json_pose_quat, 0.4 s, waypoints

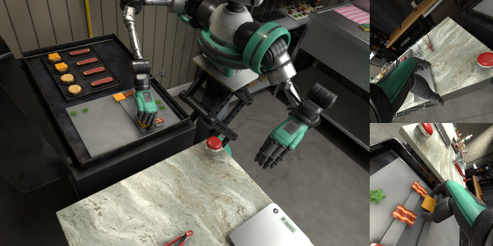R 486 53 25, 23 -3 -97, 10 100 0, 36, tips 15 12 125, 15 81 125, 7 43 74, -10 40 66, -21 39 60. L 321 495 194, 0 0 -100, -100 0 0, 96, tips 15 12 123, 21 -106 124, 4 -106 125, -13 -107 122, -28 -104 102. Base. Camera 943 668 848, -52 -46 -72, -76 64 14
{"right": {"position": [0.486, 0.053, 0.025], "rotation": [0.117, 0.047, 0.992, -0.008], "gripper": 0.036, "thumb": [0.015, 0.012, 0.125], "index": [0.015, 0.081, 0.125], "middle": [0.007, 0.043, 0.074], "ring": [-0.010, 0.040, 0.066], "little": [-0.021, 0.039, 0.060]}, "left": {"position": [0.321, 0.495, 0.194], "rotation": [0.000, -0.707, 0.707, 0.000], "gripper": 0.096, "thumb": [0.015, 0.012, 0.123], "index": [0.021, -0.106, 0.124], "middle": [0.004, -0.106, 0.125], "ring": [-0.013, -0.107, 0.122], "little": [-0.028, -0.104, 0.102]}, "base": [0.000, 0.000, 0.000]}

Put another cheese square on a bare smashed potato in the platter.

{"right": {"position": [0.486, 0.053, 0.023], "rotation": [0.116, 0.052, 0.992, -0.006], "gripper": 0.028, "thumb": [0.015, 0.017, 0.125], "index": [0.015, 0.076, 0.125], "ring": [-0.010, 0.040, 0.067]}, "left": {"position": [0.322, 0.495, 0.194]}, "base": [0.000, 0.000, 0.001]}
